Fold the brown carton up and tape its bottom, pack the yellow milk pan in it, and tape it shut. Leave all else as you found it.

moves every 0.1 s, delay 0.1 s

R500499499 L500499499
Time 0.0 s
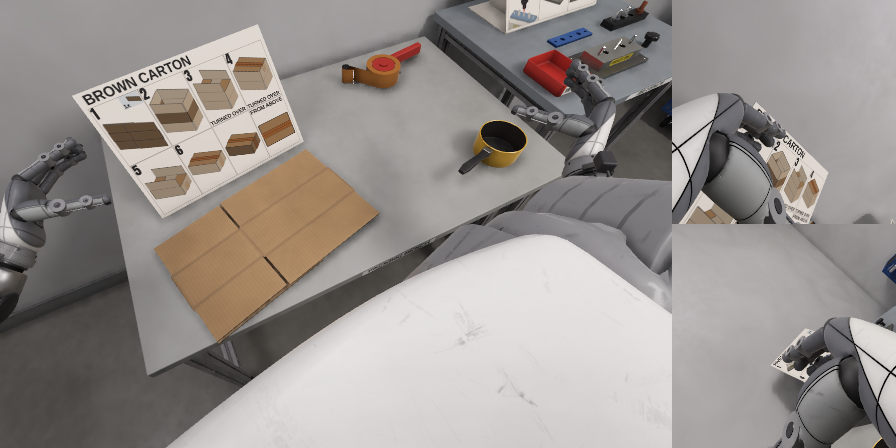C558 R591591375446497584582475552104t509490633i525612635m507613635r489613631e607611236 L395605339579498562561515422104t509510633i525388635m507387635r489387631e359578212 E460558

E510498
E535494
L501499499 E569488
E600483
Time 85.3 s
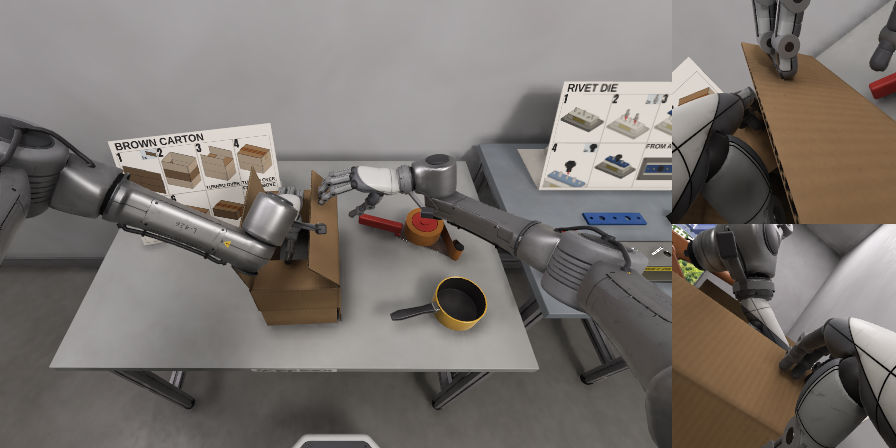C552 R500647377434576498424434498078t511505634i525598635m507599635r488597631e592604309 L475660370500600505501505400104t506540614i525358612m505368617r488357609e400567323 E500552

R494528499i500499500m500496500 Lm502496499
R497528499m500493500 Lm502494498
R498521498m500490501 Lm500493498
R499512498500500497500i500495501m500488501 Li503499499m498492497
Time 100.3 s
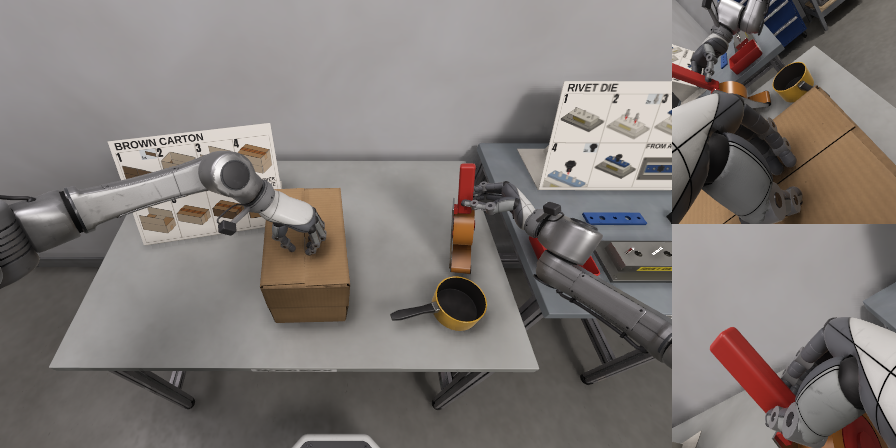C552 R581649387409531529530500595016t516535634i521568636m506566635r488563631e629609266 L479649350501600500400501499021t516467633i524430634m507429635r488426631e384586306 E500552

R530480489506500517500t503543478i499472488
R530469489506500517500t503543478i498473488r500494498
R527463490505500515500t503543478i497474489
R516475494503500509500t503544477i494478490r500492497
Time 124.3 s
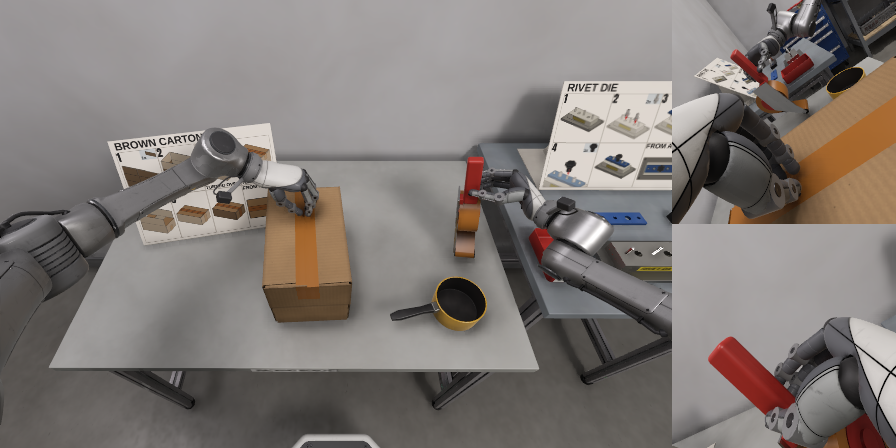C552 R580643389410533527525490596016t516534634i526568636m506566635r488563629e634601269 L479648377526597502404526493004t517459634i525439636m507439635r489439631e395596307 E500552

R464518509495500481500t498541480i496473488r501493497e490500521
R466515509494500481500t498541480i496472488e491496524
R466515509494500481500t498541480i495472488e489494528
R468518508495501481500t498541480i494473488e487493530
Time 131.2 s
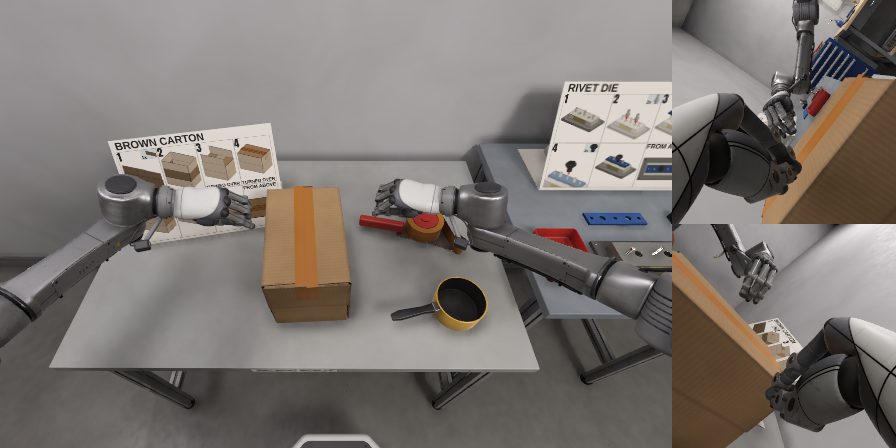C552 R525649377447577535419442504000t519552632i526557636m506545630r489555631e618604291 L448643363553579531416552512000t520444631i525439637m506452632r489445631e374607274 E500552

R492492483507484502500t503529483i494476488 L493502493505501495500t501483491i496522491
R492492482507484501500t503530482 L492502492505501496500t502480489i495524490
R491492482508483501500t504533479i493473486m500497499 L492502493505501496500t502480489i494523490
R492493484507484501500t504533479 L493502493505501496500t501483491i492518492
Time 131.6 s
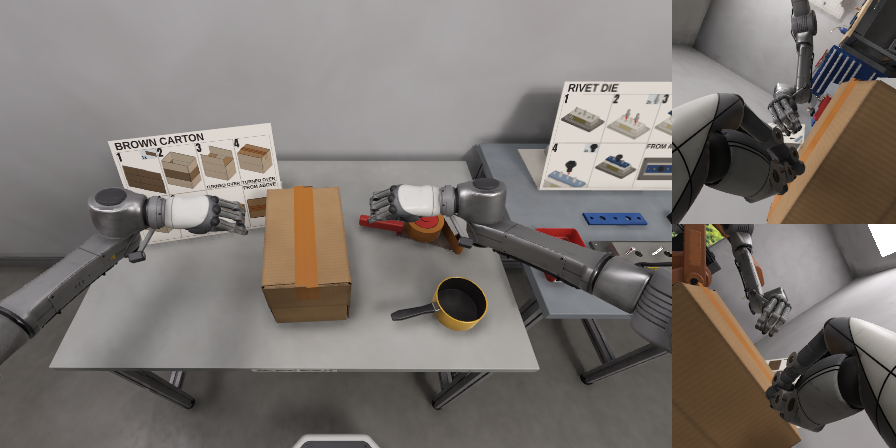C552 R521646370437572530422441478000t519552632i526558636m506546630r489555631e617603293 L445644360558573536419556518000t520443631i529443636m506452631r489445631e374610269 E500552

R495495490504490501500t504530482i494475488m500498500 L496501495t501485492i492517493
Rt502521489i495481491m500502501 Lt501484492i493519492
Rt502519490i495482492m500503501 Lt501484491i496523490
Rt502522488i497479490m500502501 Lt501485492i497523491m500500501
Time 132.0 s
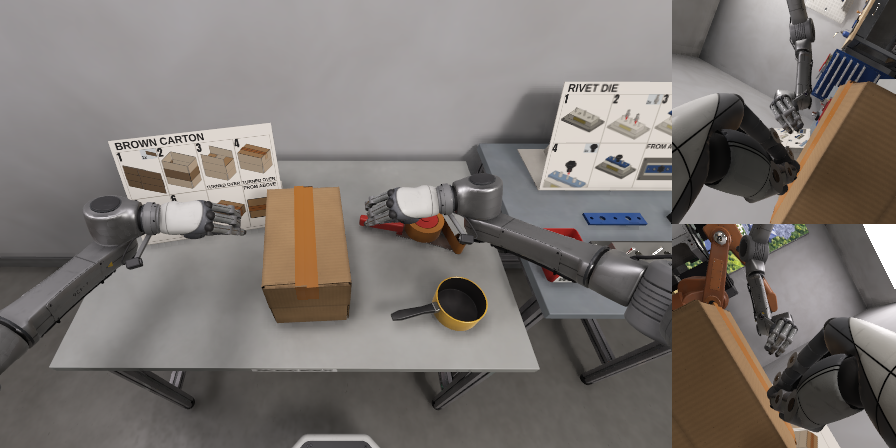C552 R519645366433570526426442466000t519552632i522560637m506544630r489555631e615602295 L444645359561569538421558520000t520445631i522437638m506453631r489445631e375612266 E500552

Rt504531481i498472486m500499499 L500499499t501482490i500524490m500500501
R500502498t504535478i494470485m499497499 L500501499t502477487i499527488m500501499
R500508498t504534478e498510502 L500508499t502478488i502526489e503512502
R500517499t504533478m500498499e498519502 L501517499t502475486i500528488m500501499e503521502
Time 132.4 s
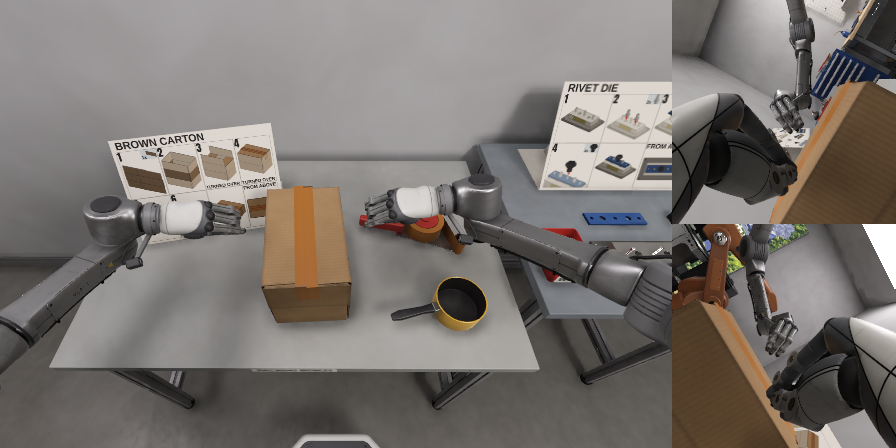C552 R519645366433570526426442466000t519554631i526559637m505544630r489555631e615602295 L444645359561570538421558520000t520445631i523438637m506454631r489445631e375612266 E500552

R501524499t504532479i492471485e497524502 L501523499t503474484i495528487m500502499e502525502
R501527500t504530480i492472486e496525501 L500526500t503473484e503524502
R500525499t502522488i493477490m500503502e496524501 L500525499t502477487i495526488m500501499e503524502
R500521498t501518490i494480491m500504502e497522502 L500521499t502479488i493525489m500501500e502522502
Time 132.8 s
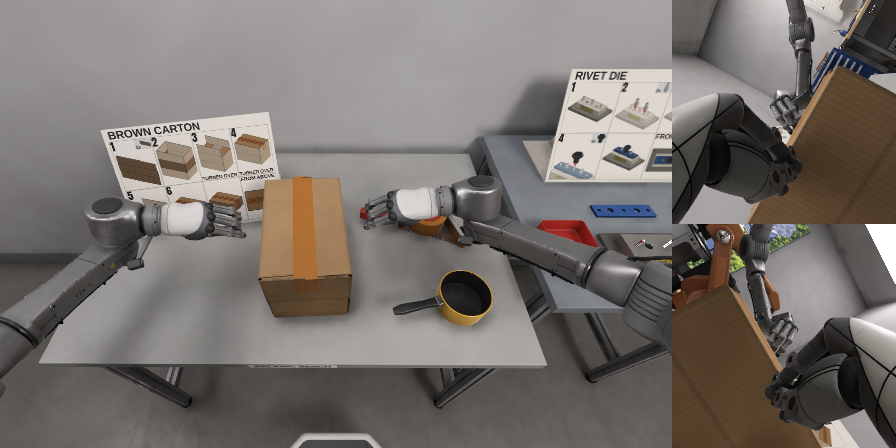C552 R519646366433570526426442466000t519555631i527559637m506544629r489555631e615601295 L444646359561570538421558520000t520443630i527439637m506454631r489445631e375612266 E500552

R500518498t502519490i494479491m500503502e499520502 L500518499t502480489i494524490m499500500e501520502
R501517499t502523487i492479490m500501500e499520502 L500517499t502480489m500501500e500520502
R501512499t503526485i492477489m500499500e500517502 L501512499t501481490i494523490m500500499e499517502
Rt503527484i496472487e500509502 Lt502479488i497527488m500501499e499509502
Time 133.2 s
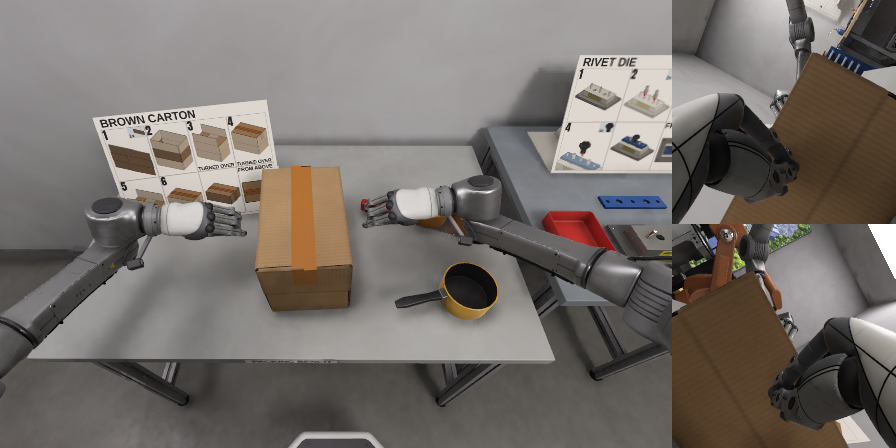C552 R519646366433570526426442466000t519554631i524561637m506545630r489555631e615601295 L444646359561570538421558520000t520444631i523437638m506454631r489445631e376612267 E500552

R500500499t503526484 Lt501482491i497525490m500499500
Rt502520489i494477490m500502501 L500499498t502477487i494526489m500501500
Rt502519489 Lt502477487
Rt502520489 Lt501484492i492519492m500500501
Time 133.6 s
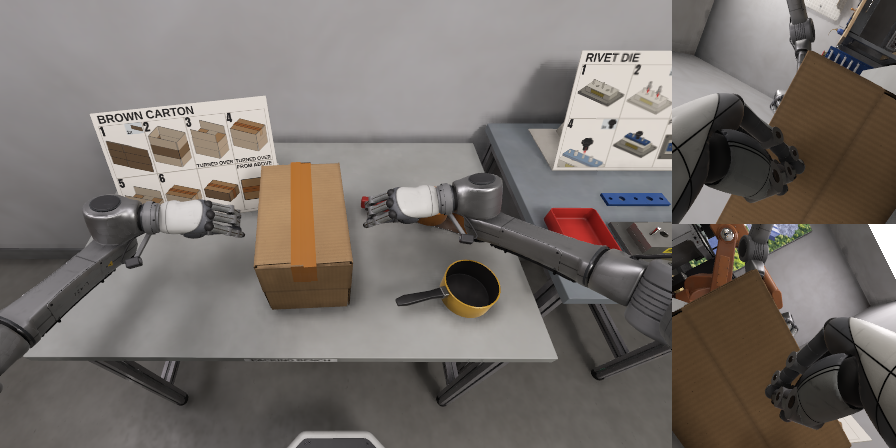C552 R519644366433570526426442466000t520555631i526560637m506545630r489555631e615602295 L444644359561570538421558520000t520443631i529440637m506453631r489445631e375613266 E500552

Rt502522487i494475488m500501500 Lt500489495i494518493m500498501
Rt502524486i494474488m500500499 Lt500491496i495517493m500497501
Rt502525485 Lt500494497i495515494m500497501
Rt503528482i492472486m500499500 Lt500490495i494516494m500498501
Rt503530481i492471486m500498500 Lt501484492i494520492m500501500
Rt503529482i492472486m500499500 Lt502478488i494524490m500502499
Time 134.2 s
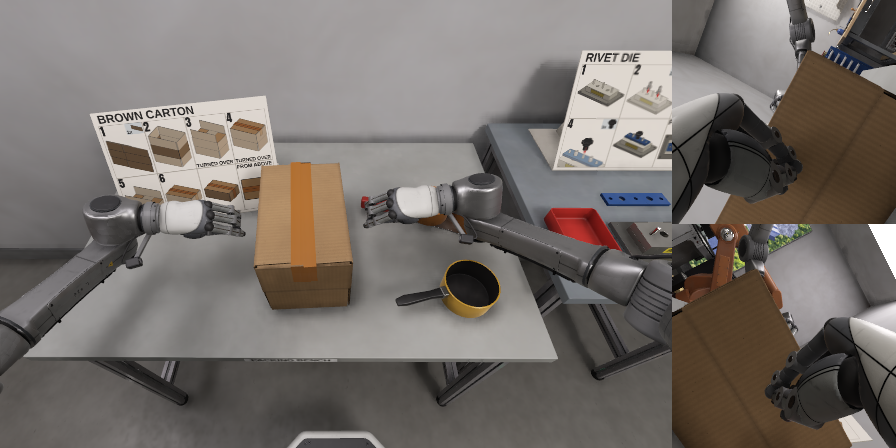C552 R519645366433570526426442466000t520556630i527559637m506544630r489555631e615602295 L444644359561570538421558520000t520444631i527439637m506452632r489445631e375613266 E500552

Rt502522487i492476489m500501501 Lt501483491i493520492m500501500
Rt501515492i494480491m500503502 Lt500489495i493516494m500498501
Rt501516491i493479491m500503501 Lt500491495i494517493
Rt501517490m500501500 Lt500493496i493514494
Rt502522487i490480491m500499499 Lt500490495i494516493
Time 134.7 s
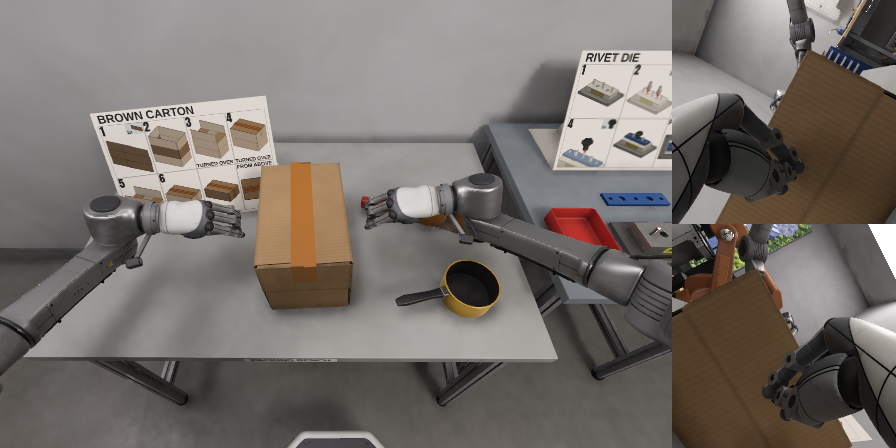C552 R519645366433570526426442466000t520557630i531556636m506546631r489555631e615602295 L444644359561570538421558520000t520444631i528440637m506452632r489445631e375613266 E500552

Rt503526483i489479489m500497498 Lt502477487i493524489m500503499
Rt502525484m500498499 Lt503471483i492527487m500504498
Rt502523486 Lt503474485i493526488m500503498
Rt502521487i491476489m500499500 Lt501486493i494520492m500499501
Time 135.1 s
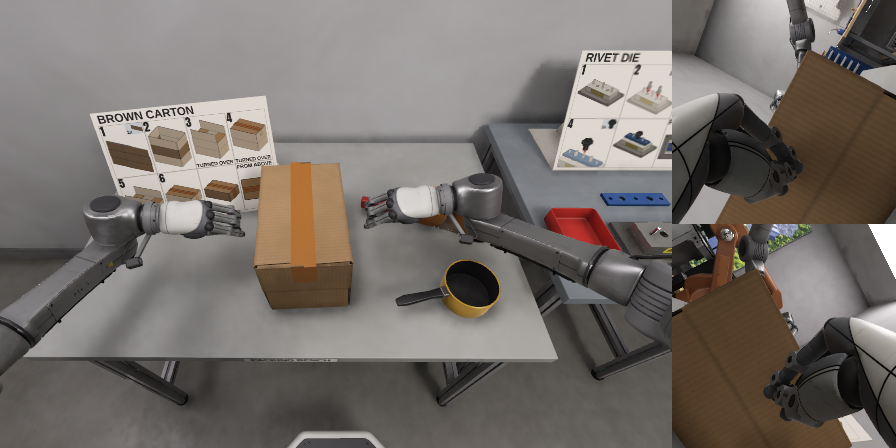C552 R519645366433570526426442466000t520559629i529558636m506545630r489555631e615602295 L444644359561570538421558520000t520442630i528440637m506454631r489445631e375613266 E500552

Rt501518489i492478490m500500501 Lt500493497i495516494m500496502
Rt501516491i492479491m500501501 Lt500493497
Rt500513493i493481492m500502501 Lt499496498i494513495
Rt500513492i493480491 Lt500492496i494515494
Rt500513493 Lt500491496m500499501
Rt501518489i491480491m500499499 Lt501486493i493518493m501500500
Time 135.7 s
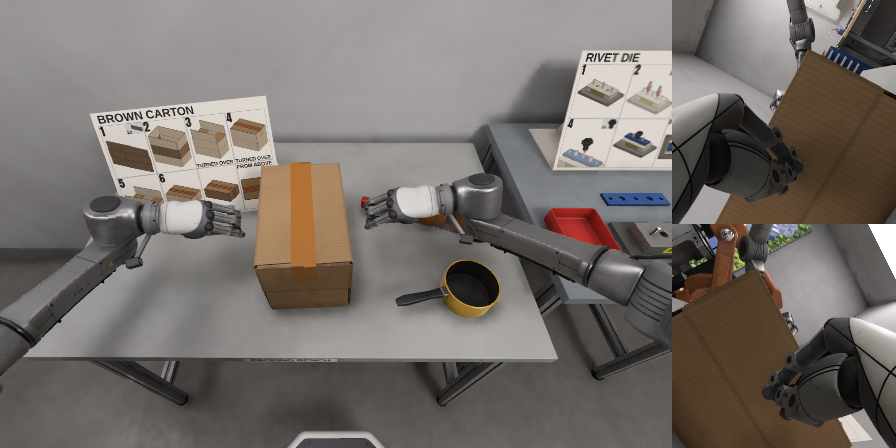C552 R519645366433570526426442466000t520558630i528559637m506546631r489555631e615602295 L444644359561570538421558520000t520444631i528441637m506452632r489445631e375613266 E500552

Rt503526483i493470485m500497498 Lt501486493m501500500
Rt503526483i494468485 Lt500490496i495516494m500499501
Rt502523486i492472487m500499500 Lt500494497i498517494m500497501
Rt501517490i492477490m499501501 Lt499496499i498515495m500496502
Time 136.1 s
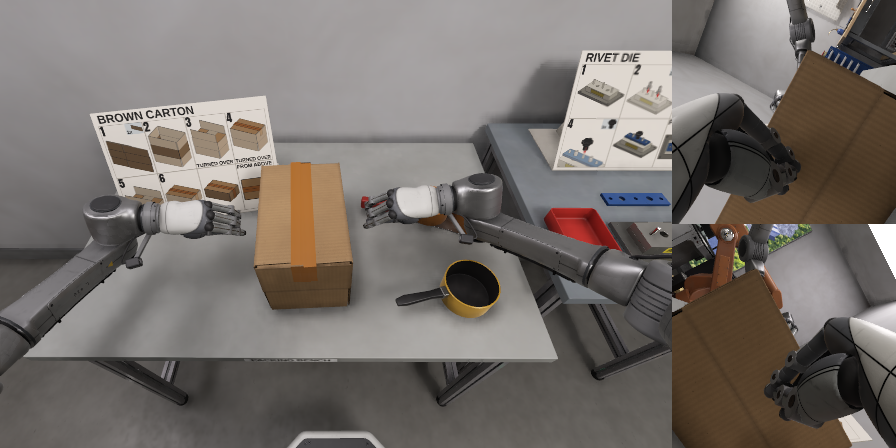C552 R519645366433570526426442466000t520558629i528559637m506545630r489555631e615602295 L444644359561570538421558520000t520444631i526438638m506453632r489445631e375613266 E500552

Rt501516491i492478490 Lt499496498
Rt501518490i492478490 Lt500492496i495516494m500498501
Rt502522486i490475488m500499499 Lt500494497i496515495m500498501
Rt502524484i491474487m500498498 Lt500490495i495517493m500499500
Rt502524485m500498499 Lt501486493i495519492m500501500
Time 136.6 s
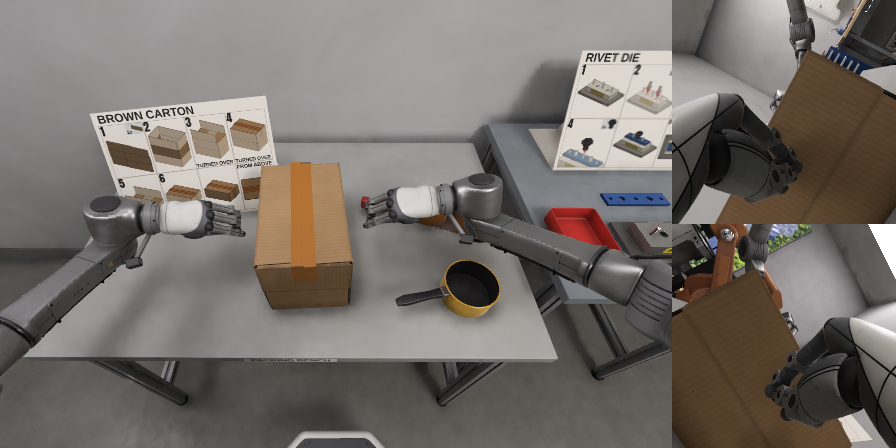C552 R519645366433570526426442466000t520558629i528560637m505545630r489555631e615602295 L444644359561570538421558520000t520445631i527440637m506452632r489445631e375613266 E500552

Rt503526483i491472486m500498499 Lt501485493
Rt503527481i490471485 Lt502481490i494522491m500501500
Rt502522485i491473487m501500500 Lt501487493i493517493m500499500
Rt502522486i491474487m500501500 Lt500492496i495516494m500498501
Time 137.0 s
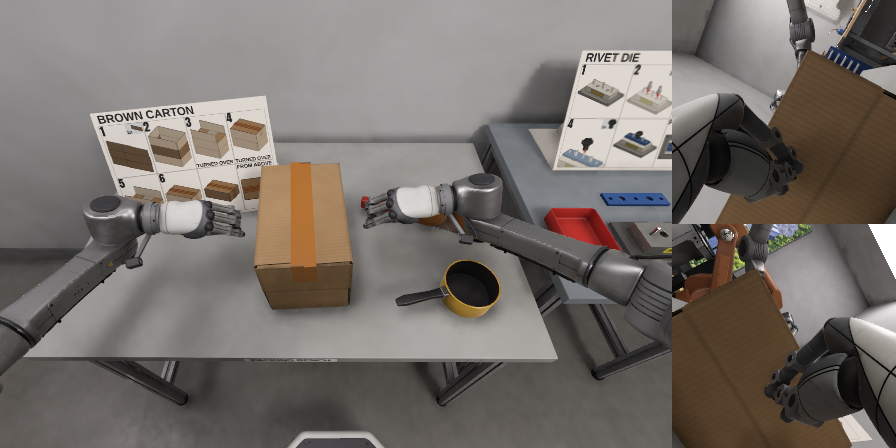C552 R519645366433570526426442466000t520559629i528560637m505544629r489555631e615602295 L444644359561570538421558520000t520444631i528440637m506453632r489445631e375613266 E500552

R497505498503500500500t502520487i491475488 L504505499503500500500t500489495i498519493m500498501
R490516497509500501500t501517490i492477490m500501501 L510516499509499500500t501482491i494522491m500501500
R485523497513500502500t503526483i490472486m500499500 L514523499513499501500t501483492i494520492m500501500
R483522497514500502500t503526483 L515523499514500502500t501487494i496519492m500499500
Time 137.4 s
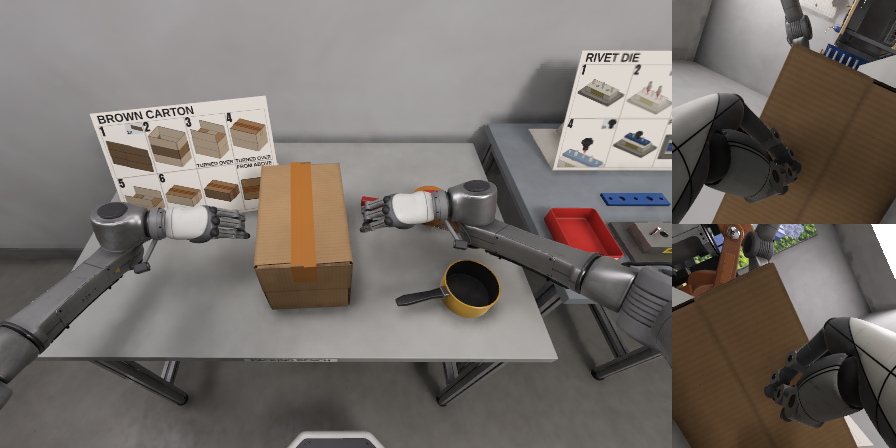C552 R517648366433568530426444463000t520559629i528560637m505544629r489555631e613605294 L445647359561567542421557523000t520445631i526439637m506453632r489445631e377615265 E500552

R485517497512500501500t501519488i492474488m500501500 L514518499512500502500t500494497i501517494m500496502
R487512497510500500500t501516490i492476489m500502501 L514512499510500501500t499496498i497515495
R489506498507500500500t501518489i492476489m500501501 L512506499507500501500t501487494i496519493m500499501
R491502498t502523485i491473487m500499500 L510501500t501482491i494521491m500501499
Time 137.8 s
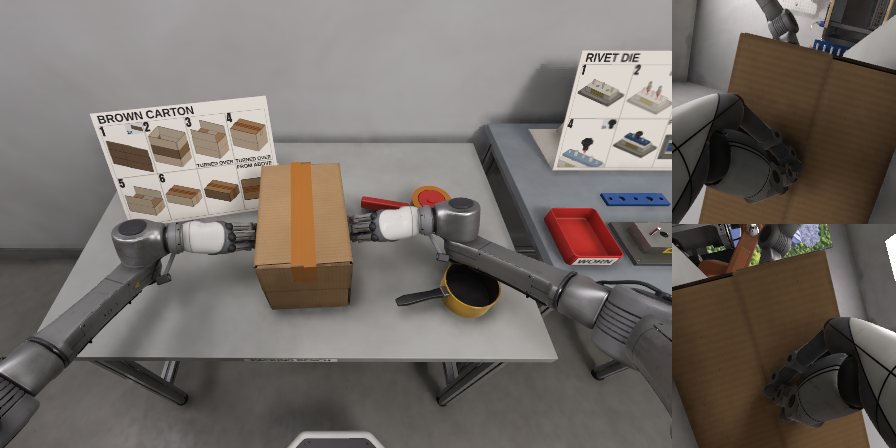C552 R510656366431560542428450452000t520559629i528560637m506545630r489555631e608613291 L452656360559559554420550533000t519445631i527439637m506452632r489445631e383622263 E500552

R494500498501500500500t502524484i491472486m500498499 L507500500t501485493i495519492m500500499
Rt502523486i492474488m500500499 Lt501488495i496516494m500498501
R496500498t502522487m500501500 L505499499500500499500t501482491i497519492m500499501
Rt502523486 Lt501483492i496518493
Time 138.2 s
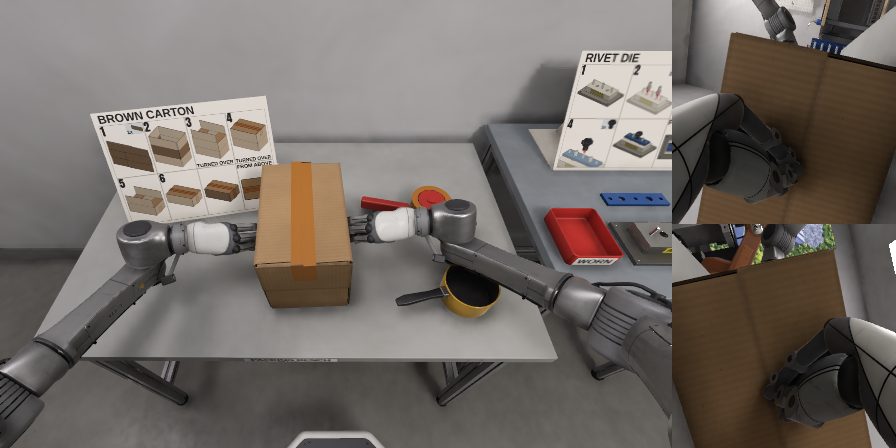C552 R509656366431559543428451451000t520558630i528558636m506544629r489555631e606614291 L453656360559559556419549534000t519447632i526442637m506453631r489445631e384622263 E500552

Rt503525484i491475488m500499500 Lt501488494i496514494m500498501
R497500498t502524484i491476488 L503499499t501488495i494512495
R497487499498500500500t502523486i491477489m500500501 L503486500498500500500t501488495
R497467499497500500500t502520488i492478490m500502501 L503467500497500500500t502481491i494516493m500499500
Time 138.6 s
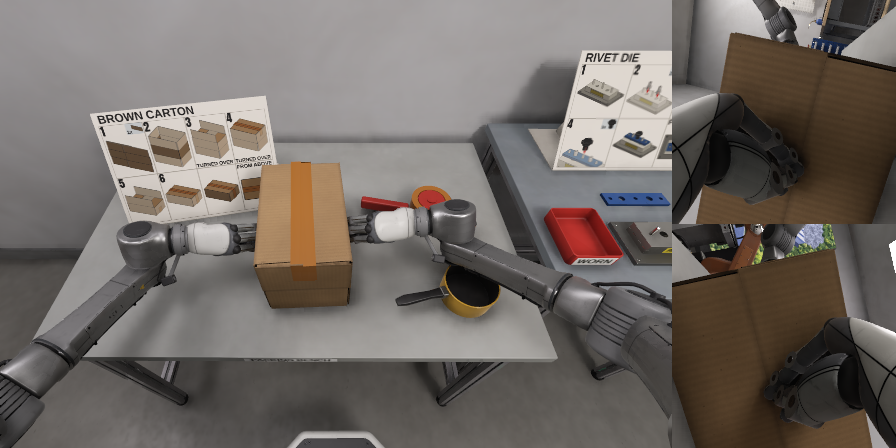C552 R509656366432559543427451452000t520558630i528558636m506544629r489555631e606614291 L453656360559559555420549533000t519447632i527443636m506453631r489445631e384623263 E500552

R497453500492500500500t501518489i492479490 L503454500492500499500t501485493i495514494m500498501
R497451499487499500500t501518490i492480491 L503452500487501498500t501486493
R497458500483499499500t502523486i491477489m500499500 L503458501483501497500t501485493i495515494
R497467501481500499500t502524485i491476489 L503467502481500497500t501482491i495517493m500499500
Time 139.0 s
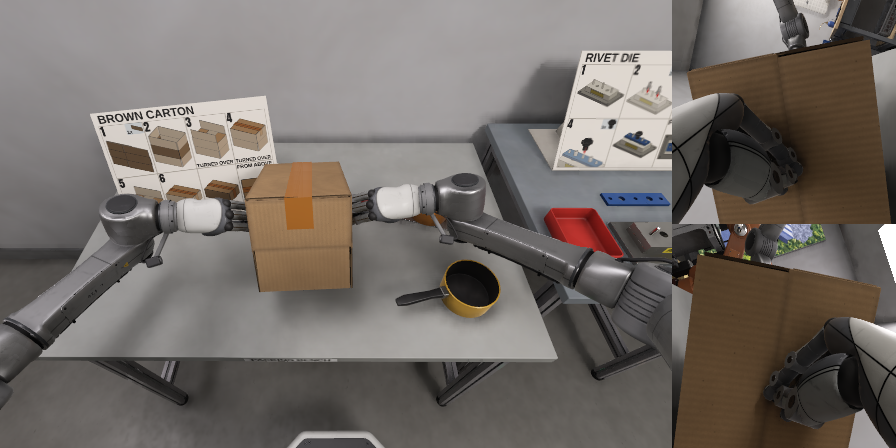C552 R509641366432564536427447457000t520557630i528557636m506545630r489555631e612604296 L453640360559564549420553528000t519447632i526442636m506453631r489445631e377615266 E500552

R497475502480500499500t502523486i492477489 L503476502480500498500t502479489i495519492m500501500
R497481501480500499500t501518490i492480491m500502501 L503481502480500498500t502480490i495519492m501500500
R497486500480500499500t501516491i493481491m500503501 L503485501481500497500t502479489
R497488500480500499500t501517491i493480491 L503488502481500497500t501486493i494513494m500498501
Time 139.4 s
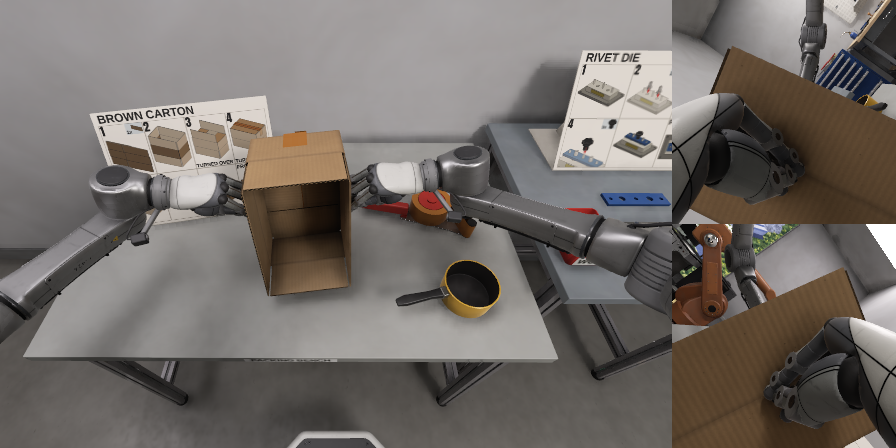C552 R509630366435574515425439475000t520557630i529557636m506544630r489555631e614594303 L454630361561574527422561509000t519445631i530445636m506453631r489447631e373606273 E500552

R498490502480500499500t502521487i492478489m500501500 L502492501480500498500t500493497i493508497m500497502
R497492501480500499500t503527483i494472486m500498499 L503493502480500498500t500491496i493509496m500497502
R497494501480500499500t503528482i493472486 L503495502481500498500t501484492i494514494m500499500
R497494501481500499500t503529480i491473486m500498499 L503495502481500498500t501488495i495512495m500498501
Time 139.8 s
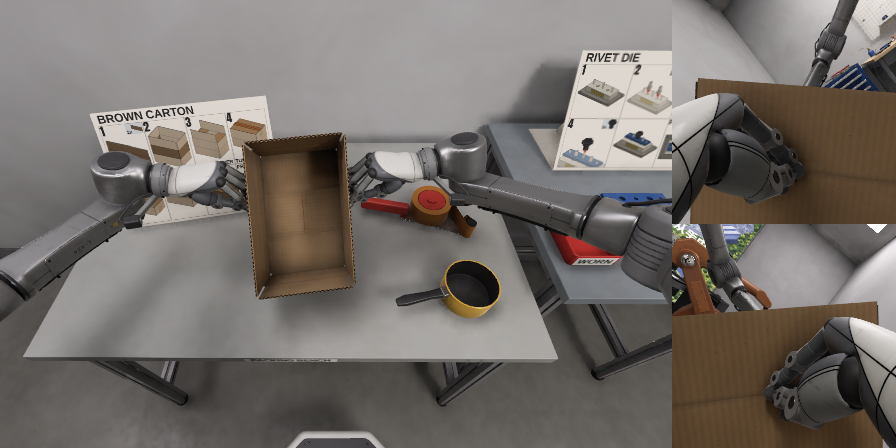C552 R509627366436577493424436493000t520557630i528557636m506544630r489555631e611588308 L454627361564577506424564491000t519446632i528444636m506452632r489445631e372601279 E500552

R497496501481500498500t503525484i492475488m500499500 L503495501480500498500t501487494i494513495m500499501e509497516
R498497501480500498500t503528482i490472487m500497499r500496500 L502497501480500498500t501486493i493513494m500499500
R498497501480500498500t501517490i493479491m500502501r500499500 L503498502480500498500t504468480i491525488m500506497r500503500
R497498501480500498500t502523486i491474488m500499500r500497500 L503498502480500498500t503472484i493523489m500504498
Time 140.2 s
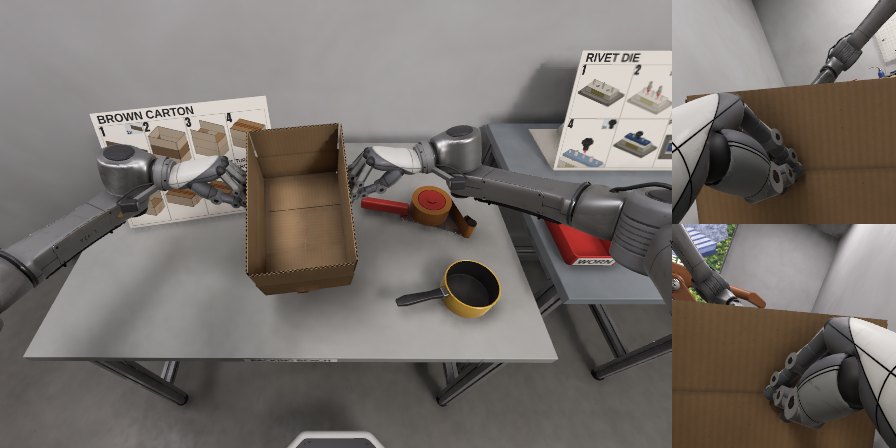C552 R509626367438573472422439511000t520556630i528557637m505543629r489553631e607585313 L453626361566573484426562474000t519446632i527443636m506453631r489445631e374599284 E500552

R497498501480500498500t501513493i494483492m501505502r500502500 L503498501481500499500t500495498i496510496m500496503r500499500
R497498500480501498500t502523487i493476489m500500501r500498500 L503498501481500499500t498508503i498502499m500491505
R497499500481501499500t500511495i494486494m500505502r500503500 L503499501480500498500t499506502i497503499
R498500501481500499500t501516492i494483492m500502501r500502500 L503500501480500498500t499499500i497506498m500494503
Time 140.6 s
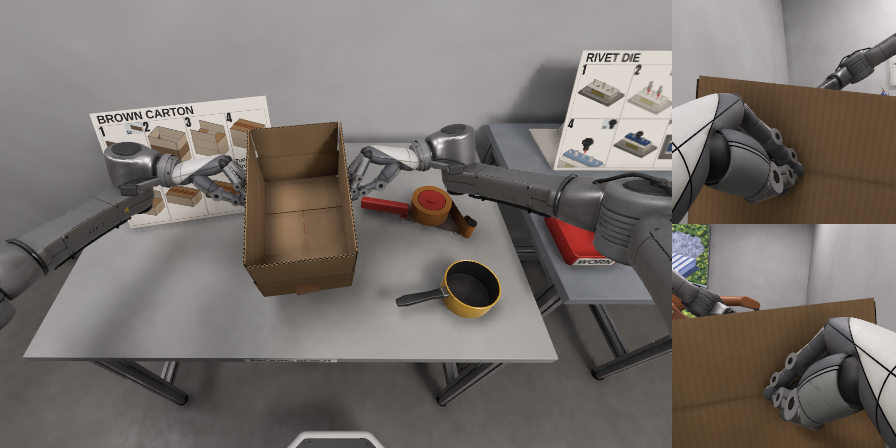C552 R508625367440564452420446527000t520555630i528557636m506545631r489553631e602584316 L453625361568564465427554458000t519448633i527443636m506452632r489445631e377598289 E500552

R498501501480500498500t501515492 L503501501480500498500t500496498i497507497m500496501
R498501500480500498500t502522488i493479490m500499500 L503501502480500499500t500495498i497508497m500497501
R498501500480500498500t502522487m500499499 L502501502481499499500t500493497i497510496m500498501
R499501500480500498500t502523486m500498498 L502501501481499499500t502481491i495517493m500501500
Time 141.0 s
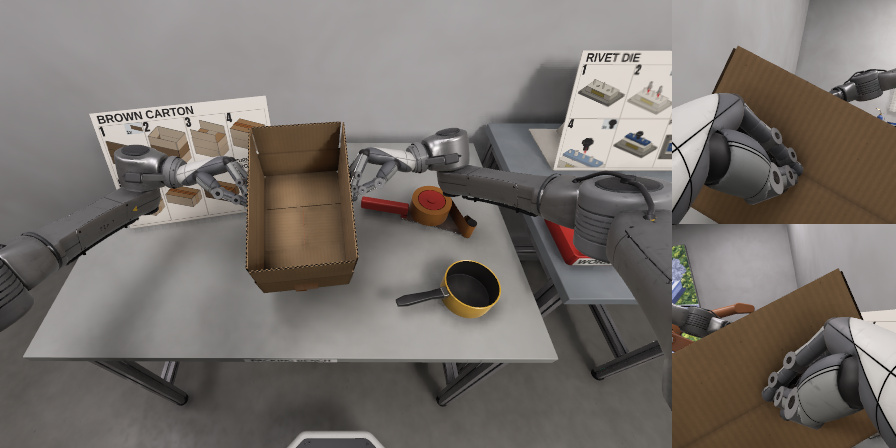C552 R508626367442550436419458541000t520557630i528555636m506546631r489554631e596585319 L454626362570550448428542444000t519447632i526443636m506451632r489445631e381598294 E500552

R498502500480500498500t502521487m500499499 L503503500480500498500t502482491
R498505500480500498500t502524485i492477488 L503506500480500498500t501484493i495515494
R497509499481500498500t503525484i492476488m500499500 L503509500480500498500t501488495i496513495m500498501
R497510499481500498500t503526484m500498499 L503509501481500499500t501489495
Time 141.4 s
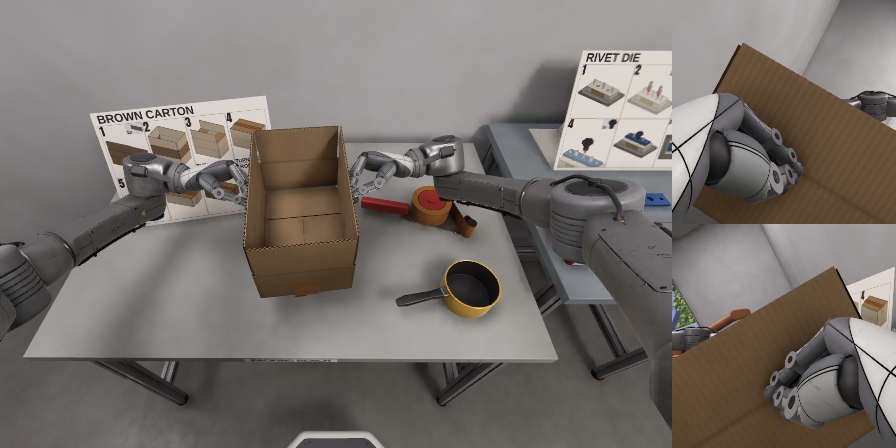C552 R508627368443531424418474551000t520557630i528556636m506545630r489555631e589588320 L453627362571531437430527434000t519447632i526442636m506452632r489445631e385599297 E500552

R498506499486500499500t502525484 L503506500486500499500t500492496i497511495m500497501
R498501498t502522487i492479490m500499500 Lt500490496i496511495m500498501
Rt502521487m499500500 Lt501482491i495516493m500501500
Rt502520488m500501500 Lt503473485i493521490m500504498
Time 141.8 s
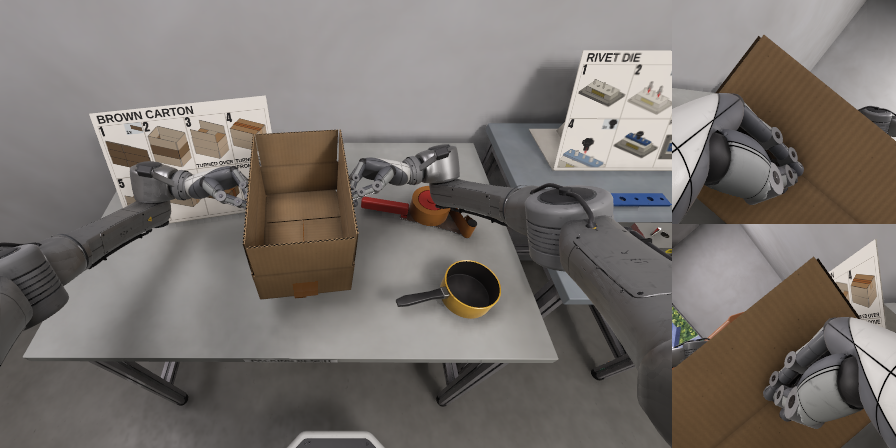C552 R508630368443520420418483554000t520557630i528556636m506545630r489555631e582592320 L453630362572520433430517430000t519447632i527443636m506451632r489445631e389601298 E500552

Rt502522487m500499500 Lt502479489i494518492m500502499
R499501498501500499500t503527481i491475487m500498498 L503501498501500500500t501485493i493514494m500499500
R499512497506500500500t502525484i491477488m500498499 L503512498506500501500t501486493i494514494
R498523496511500501500t502524485i491478489m500499499 L503523497511501501500t501485493i494515494
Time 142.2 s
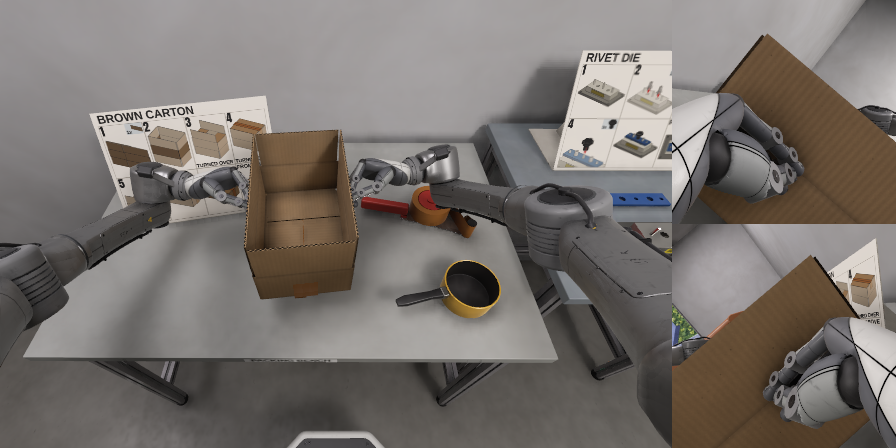C552 R508630368443521420418483554000t520558630i528556636m505545630r489555631e582592320 L453630362572520433430517430000t519445632i528443636m506452632r489446631e389601298 E500552

R498529495514500501500t503528481i491474487m500499500 L504529497514501501500t501483492i495517493m501500500
R498529495515500501500t502525484i491477489m500499500 L504529497515500502500t501483492m500501500
R498526495515500501500t502525484 L504527496516500502500t501487494i495514494m500499501
R498522495516500501500t502523486i492478489m500501500 L503523496516500502500t500491495i495512495m500498501
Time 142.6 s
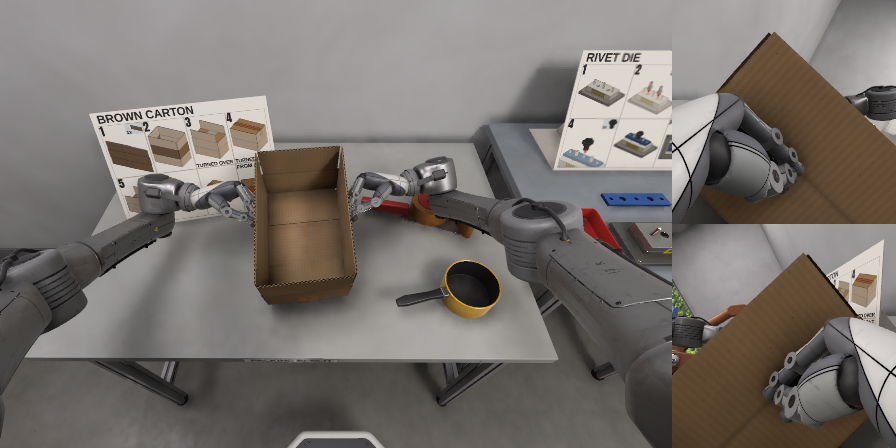C552 R508644368443536426418470549000t520558630i528556636m505543630r489555631e575598318 L453643362571535439430530436000t519446632i527443636m506452632r489445631e394604299 E500552

R498519494517500501500t501518490i492481491m500502501 L503520496517500502500t500490495
R498517494517500502500t501518489 L504517496517500502500t501484492i496516493m500499500
R499515494517500502500t502522486i492479489m500501500 L504515496517500502500t503471484i494523489m500503498
R499513494517500501500t502522487 L503514496517500502500t503471483m500504498
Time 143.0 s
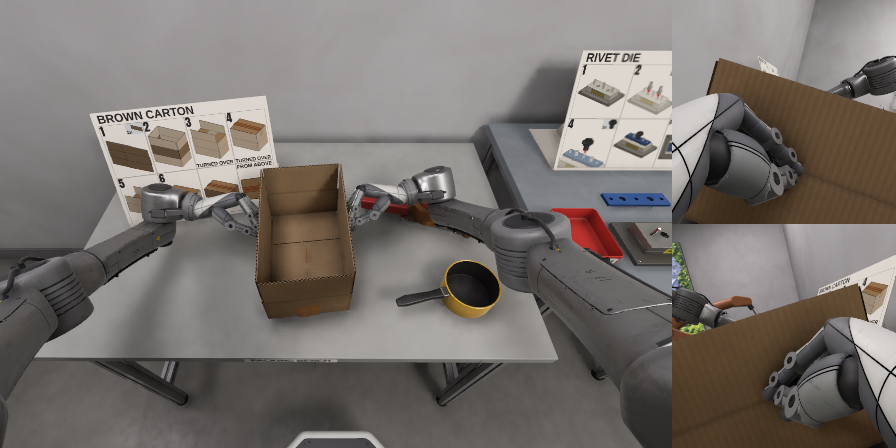C552 R508653367441551437419457540000t520558630i529555636m505545630r489555631e572602317 L454653362570551449429543444000t519447632i527443636m506452631r489445631e395607297 E500552

R499511494517500501500t502525484i491478489m500499499 L503511496517500502500t503473485i493521490m500503499
R499509495515500501500t503528481i490475487m500498499 L503509496515500501500t502481490i494517492m500500501
R498506497509500501500t503527481 L504510497509500501500t501486494i495515494m500498502
Rt503525483i491475488 L505510498503500502500t500489495i495515494m500497501
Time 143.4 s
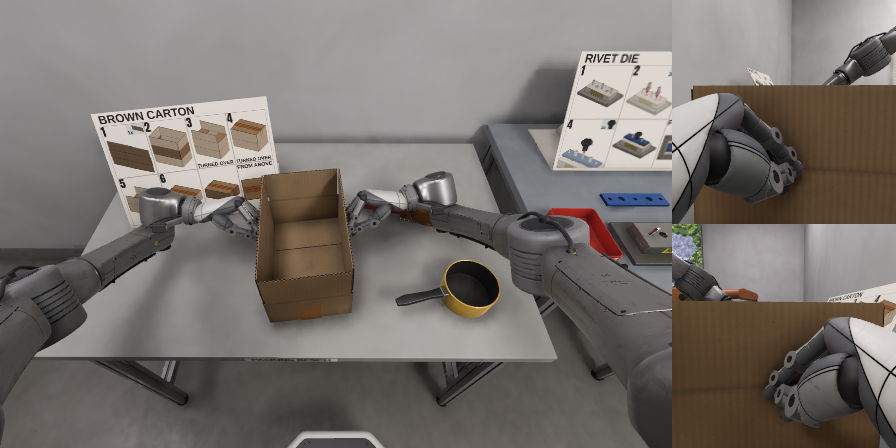C551 R509658368441562448420448531000t520559629i529557636m505544629r489555631e578602316 L453656362569561461428553454000t520445631i527441637m506453631r489445631e393609296 E500552

Rt502524484i491476488 Lt500490496
Rt502523484i491477488m500500501 Lt504467478i490531485m499507496r500504500
Rt502521486i492478489m500501501 Lt503471482i491528487m499506497
R502500498502500500500t501519488i492480490m500502501r500501500 L501509497502500502500t502475485i492524489m499504498r500503500
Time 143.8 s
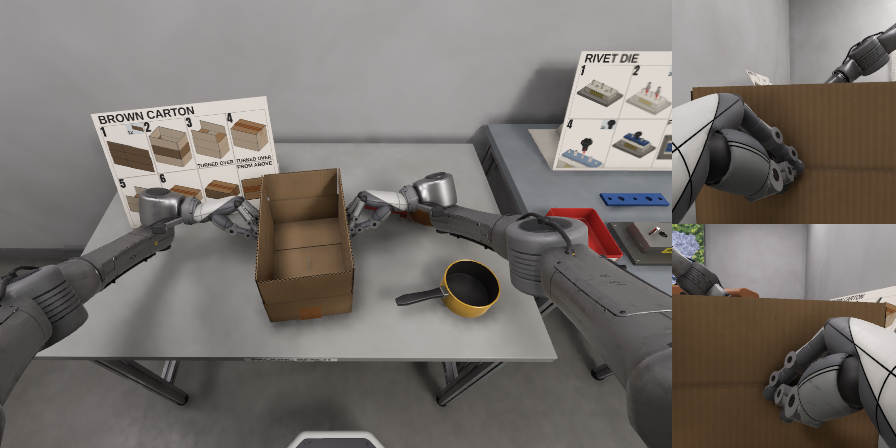C551 R509658368440563450420447529000t520558629i528556636m505544630r489555631e578603316 L453656363569561462428554456000t520443631i528440637m506453631r489446632e393609296 E500552

R512498499505500500500t499505497i494489495m501508503r500504500 L492507495506500503500t500492494i494516493m500494502r500496500
R520493499509500501500t498491503i496496498m501511505r500503500 L484501493510499503500t498507502i495509496m501490505r500495500
R522484499513501501500t496481505i498503499m501516505r500506500 L481490492513499503500t496520505i496501498m501484505r500491500
R518476497515500501500t497485505i498499499m501509503r500502500 L483481492515500503500t497515505i496505498m501491504r500496500
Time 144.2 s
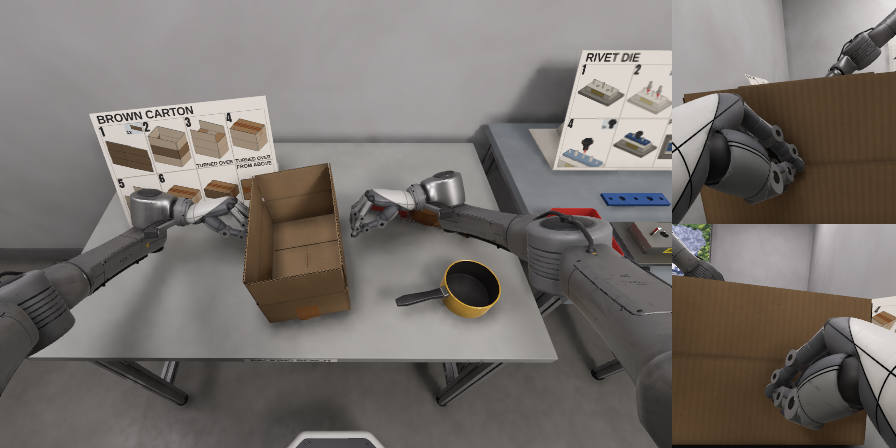C552 R514657367440567456421444524000t520556630i527560636m506551633r489558631e584601314 L448656361569566469428557461000t520445631i528440637m506449633r489444631e390608292 E500552

R516470497516500502500t497484504i499502499m500509502r500504500 L485472495517500503500t497514503i498499499m501491502r500495500
R516468497517500502500t499494501i499502500r500502500 L486469495517500502500t499506501m500497501r500498500
R516469498517500502500t499494500i499505500m500506500r500505500e532481492 L486470495517500501500t499506500i499494500m500495500r500495500
R512466498516500502500t500498500i499502500m500502500r500502500 L489466496516500501500t500502500i500498500m500498500r500499500
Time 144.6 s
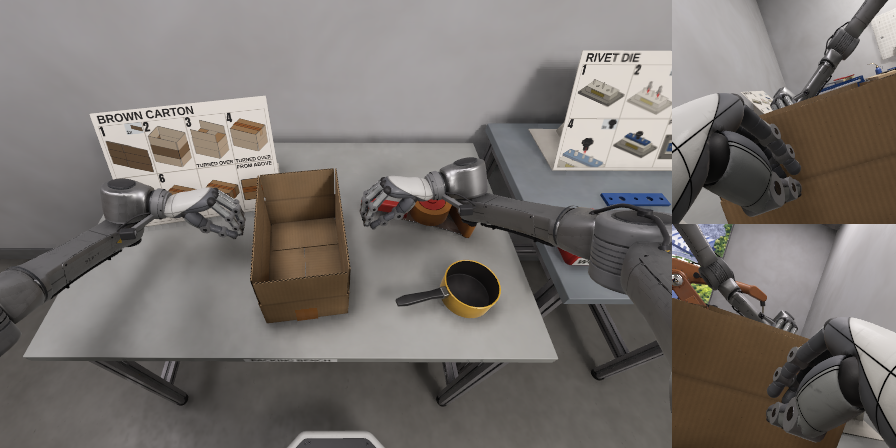C552 R520646368439574474422439509006t517539634i526562635m506562635r489562631e603593311 L442646360566574486425562476004t517460634i525440635m506439635r488438631e378603284 E500552

R506459498514500502500t499496500i500504500m500504500r500504500 L494458497514500501500t499504500i500496500m500496500r500496500
R502452498512500502500m500502500r500502500 L499451497512500501500t500502500i500498500m500498500r500498500
R501449497511499502500t499495500i500506500m500505500r500505500 L501450497511500500500t499505500i500495500m500495500r500495500e486485493
R501458497509499502500t499493500i500507500m500507500r500507500 L501458498509500500500t499507500i500493500m500493500r500493500e491490496
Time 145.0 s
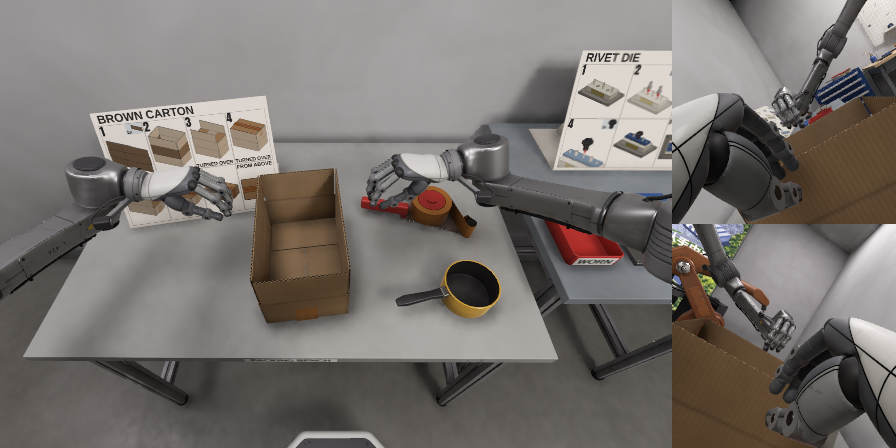C552 R522628368437577489423437497015t516535634i525566635m506566635r489567631e615584308 L439628360564577502424563488012t516464634i525435635m506435635r488435631e368596278 E500552

R501477498t498490500i500510500m500510500r500510500 L500477498t498510500i500490500m500490500r500490500e497496500
R500494499501500501500t498489500i500511500m500511500r500511500 Lt498511500i500489500m500489500r500489500e501500502
Rt498489500i500511500m500511500r500511500 L501501500500501499500t498511500i500489500m500489500r500489500
Rt498489500i500511500m500511500r500511500 Lt498511500i500489500m500489500r500489500
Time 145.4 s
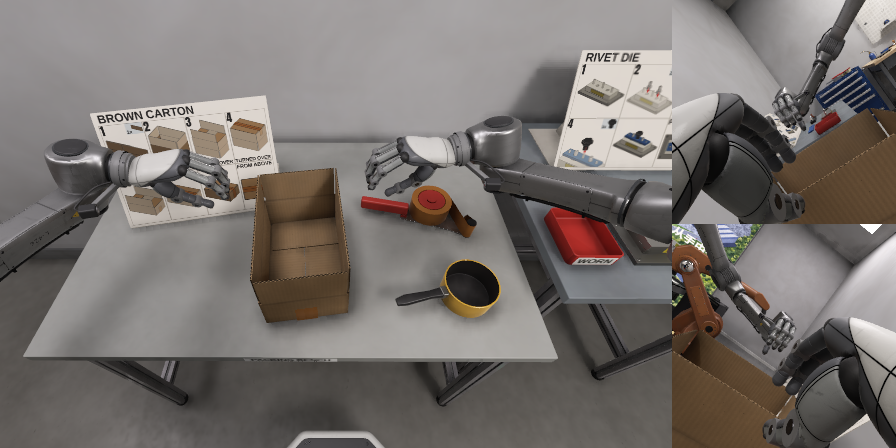C552 R522620368436577494424436492038t514524634i525578635m506578635r489579631e619579307 L439620360564577506424564492036t514475634i525423635m506423635r488423631e365593276 E500552

Rt498491500i500509500m500509500r500509500 Lt498510500i500490500m500490500r500490500
R501499498 Lm500493500
hold
hold
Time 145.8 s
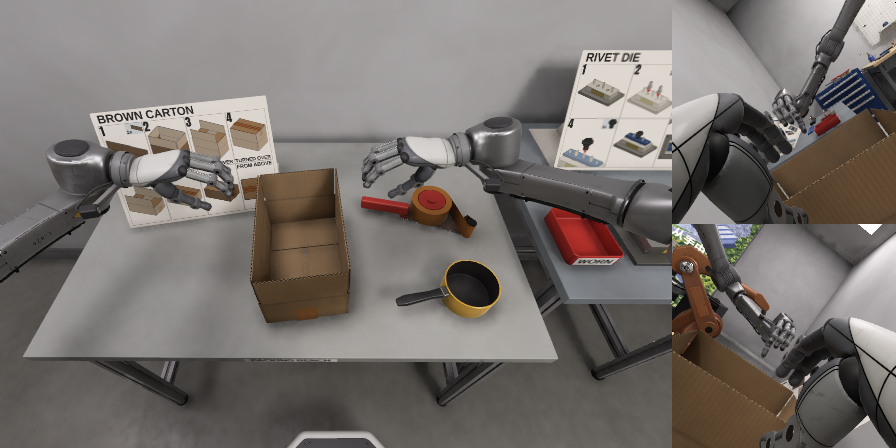C552 R522620368436577493424436492058t513514634i525588635m506588635r488589631e619579307 L439620360564577506424564493058t513486634i525412635m507412635r488412631e366593276 E500552

R480506489501500493500 L522506491500499508500
R459512480501500487500 L542513484499499515500
R454514476502500486500 L542517483499500515500
R462516480502500488500 L529520487499500511500
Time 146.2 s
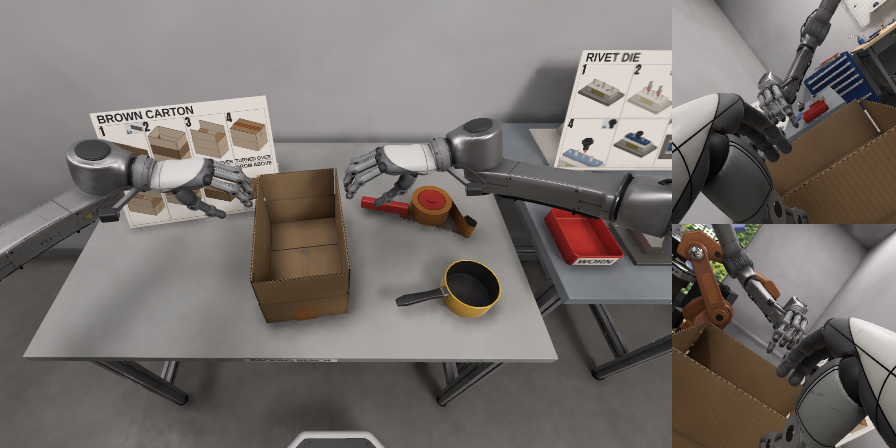C552 R512624363445584494417445492059t512513634i525589635m506589635r488589631e617577309 L450624356553585505416553491059t512486634i525412635m506411635r488411631e365592277 E500552

R477522487501500492500 L516522492500500506500
R490527494 L507524496
R498529498 L502526499
R502527499 L500525498
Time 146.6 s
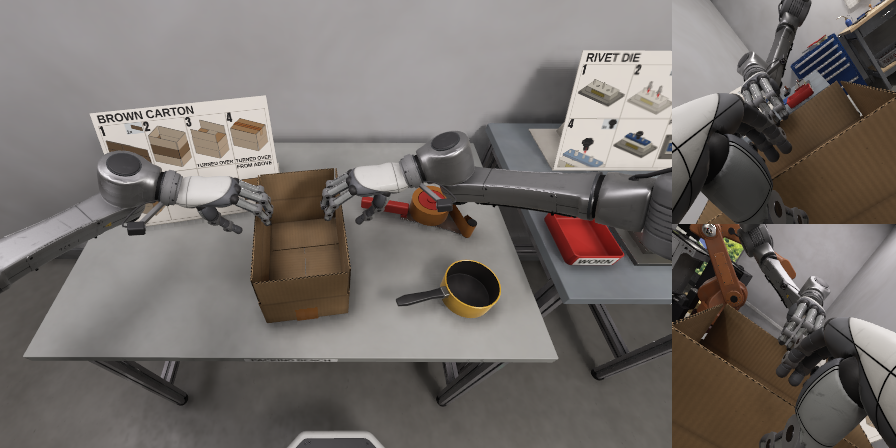C552 R504634359454588495412453491059t512513634i525589635m506589635r488589631e612577313 L456634354547588505412547491059t512486634i525412635m506411635r488411631e367592279 E500552

R513517500 L489515497
R524507501 L477506496
R531502502 L470502496
R530502501 L472502496
